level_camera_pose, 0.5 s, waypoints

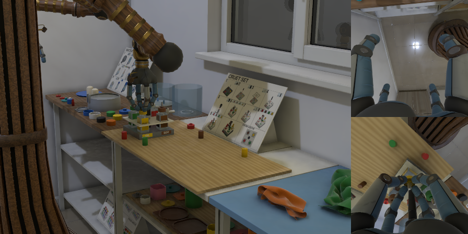R -147 547 2282, 0 100 0, -38 0 93, 24, tips 0 -22 179, 22 0 179, 1 21 178, -21 0 178. L -772 389 2687, 0 100 0, 94 0 -33, 195, tips 0 110 179, 110 0 179, 0 -110 179, -110 0 179. Base. Camera 698, 0 25 97, 100 0 0
R463637820500600500462500593024t500500500i500500500m500500500r500500500 L307597922500600500594500467195t500500500i500500500m500500500r500500500 B500500500

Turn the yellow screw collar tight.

R463636820500600500448500585024t500500499m498501501r499500500 B500500499
